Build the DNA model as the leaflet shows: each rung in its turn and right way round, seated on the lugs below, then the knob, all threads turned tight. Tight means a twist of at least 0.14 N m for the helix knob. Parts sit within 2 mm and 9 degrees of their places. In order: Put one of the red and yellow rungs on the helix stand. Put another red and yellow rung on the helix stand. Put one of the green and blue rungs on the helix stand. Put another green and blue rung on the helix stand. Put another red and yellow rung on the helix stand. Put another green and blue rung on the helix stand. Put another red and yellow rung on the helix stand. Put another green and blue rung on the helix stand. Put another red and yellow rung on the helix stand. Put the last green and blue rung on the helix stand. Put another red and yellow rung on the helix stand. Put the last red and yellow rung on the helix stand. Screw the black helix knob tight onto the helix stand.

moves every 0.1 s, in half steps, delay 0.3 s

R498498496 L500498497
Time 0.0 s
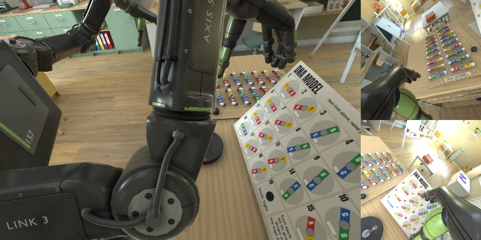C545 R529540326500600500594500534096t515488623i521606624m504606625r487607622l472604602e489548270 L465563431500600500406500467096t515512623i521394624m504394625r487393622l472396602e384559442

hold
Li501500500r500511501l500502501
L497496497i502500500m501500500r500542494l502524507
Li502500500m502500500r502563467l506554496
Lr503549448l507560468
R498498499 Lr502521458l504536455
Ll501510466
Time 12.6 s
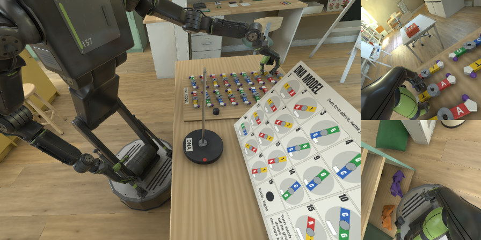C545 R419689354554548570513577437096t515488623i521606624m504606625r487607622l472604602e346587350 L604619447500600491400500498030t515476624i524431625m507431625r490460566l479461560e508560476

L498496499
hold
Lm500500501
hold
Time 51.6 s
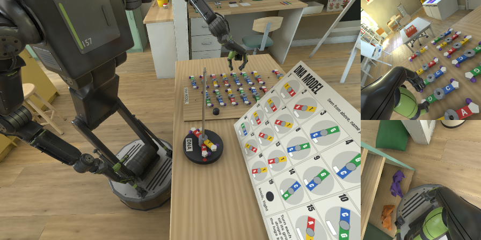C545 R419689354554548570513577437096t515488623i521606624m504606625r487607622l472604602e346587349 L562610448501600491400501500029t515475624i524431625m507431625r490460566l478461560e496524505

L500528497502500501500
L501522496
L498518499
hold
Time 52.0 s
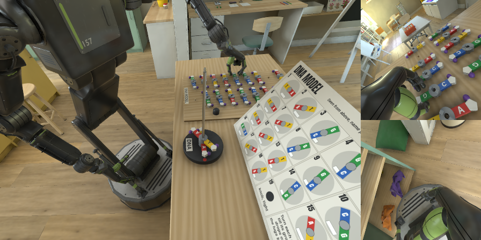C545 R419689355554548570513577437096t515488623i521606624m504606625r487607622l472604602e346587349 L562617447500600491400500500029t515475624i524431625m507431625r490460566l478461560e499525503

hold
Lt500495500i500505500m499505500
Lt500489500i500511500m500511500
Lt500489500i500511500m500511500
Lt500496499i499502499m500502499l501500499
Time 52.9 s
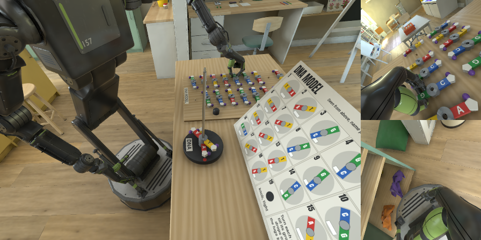C545 R419689355554548570513577437096t515488623i521606624m504606625r487607622l472604602e346587349 L562620447500600492400500500013t515468624i524439625m507439625r490460566l479461559e501526501

L500464497r500500497l500500497
L497442492500502500500t501484495r500500497
L493428481500506500500r500500497l500500498
L488430465500518500500t501483494m499508497r500499497l500499498
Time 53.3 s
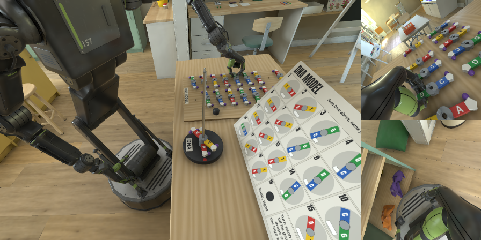C545 R419689355554548570513577437096t515488623i521606624m504606625r487607622l472604602e346587349 L562619447500600492400500500011t516465623i523439625m506440624r490460562l479461556e501526501

L482440450500530500500
L479446442500536500500
L477450438500538500500r500499499l500499499
L477450435500538500500
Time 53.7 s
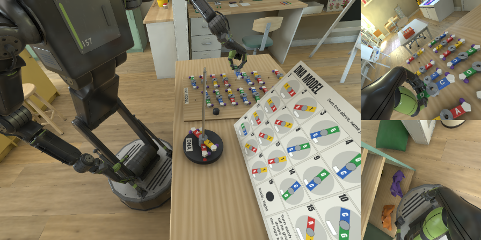C545 R419689355554548570513577437096t515488623i521606624m504606625r487607622l472604602e346587349 L560604442499600492400500509011t515466623i523439625m506440624r490460558l479460553e496523506

L476450434499536502500
L476450434499536502500r499499499l500499499
L477450435500536500500
L477452435500536500500
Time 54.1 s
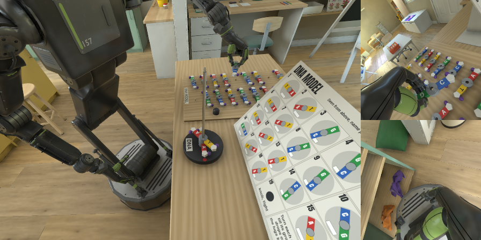C545 R419689354554548570513577437096t515488623i521606624m504606625r487607622l472604602e346587349 L555595431498600492406500533011t515466623i523439625m506440624r490459557l478459552e496523505

L476450434500536500500
L476450434500538500500e527482473
L476450434500536500500e528476471
L477448432500536500500
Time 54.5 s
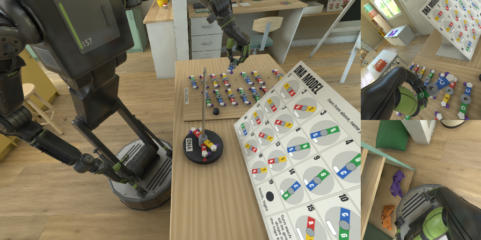C545 R419689355554548570513577437096t515488623i521606624m504606625r487607622l472604602e346587349 L549583416495600493420500560011t515466623i523439625m506440624r490458556l478458551e501521501

L474446429502536501500
L471442424500534500500
L469438420499532502500
L469436417499534502500
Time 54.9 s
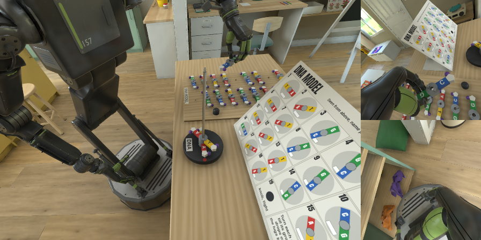C545 R419689354554548570513577437096t515488623i521606624m504606625r487607622l472604602e346587349 L544574403494600495436500577011t515466623i523439625m506440624r490458556l478458551e506517496

L470436416500534500500
L469436417500532500500e532464430
L468436419500532500500e528464429
L466438417500534500500e526468422
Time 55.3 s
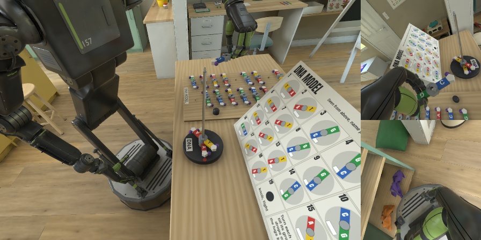C545 R419689354554548570513577437096t515488623i521606624m504606625r487607622l472604602e346587349 L538561387492600496458500591011t515466623i523439625m506440624r490458556l478458551e514512485

L466442414500534500500e523472416
L466452412498534499500e520478411
L466460412497534500500e516486405
L466474414499532502500e511490406
